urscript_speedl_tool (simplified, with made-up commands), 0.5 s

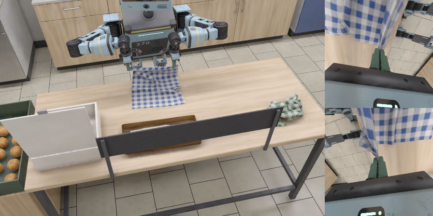R -262 1229 1573, 0 100 6, 19 6 -98, 2. L 35 1253 1627, -1 100 6, -19 -6 98, 2. Base. Camera 1386, -2 71 70, 100 3 0

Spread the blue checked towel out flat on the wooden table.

right: speedl(in_tool([0.000, 0.089, -0.134, -0.30, 0.00, 0.00]), a=5)
right: rq_move(255)
left: speedl(in_tool([0.000, -0.084, -0.127, 0.32, -0.01, 0.00]), a=5)
left: rq_move(255)
set_base([0.000, 0.000, 0.000])
